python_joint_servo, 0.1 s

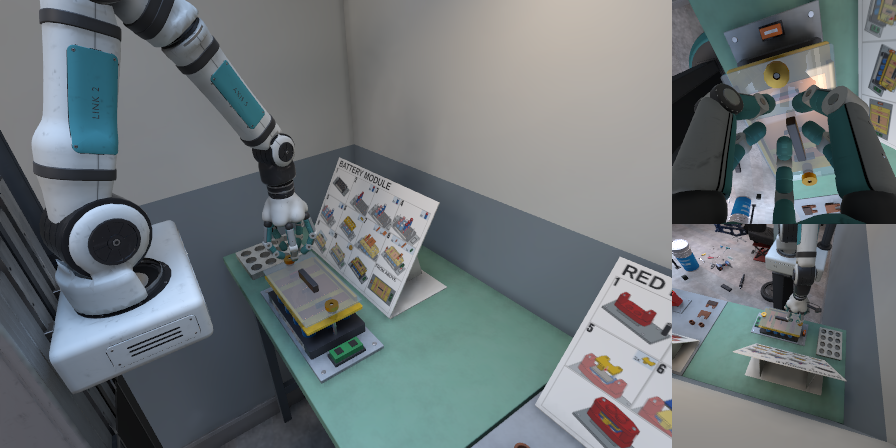R joints -22 13 136 1 31 90, 393 138 167, 0 0 -100, 38 -93 0, 39, tips 0 -28 146, 26 -9 147, 17 22 147, -16 23 147, -26 -9 146. Torso joints 801. Base. Camera 161 -600 656, 38 78 -49, 87 -48 -10
arm.servo_j([-0.388, 0.221, 2.373, 0.011, 0.547, 1.562])
arm.gripper.move(0.039)
arm.move_thumb(0.000, -0.028, 0.146)
arm.move_index(0.026, -0.009, 0.147)
arm.move_middle(0.017, 0.022, 0.147)
arm.move_ring(-0.016, 0.023, 0.147)
arm.move_little(-0.026, -0.009, 0.146)
torso.move(0.801)
base.move(0.000, 0.000, 0.000)

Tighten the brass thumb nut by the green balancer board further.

arm.servo_j([-0.341, 0.210, 2.393, 0.004, 0.538, 1.108])
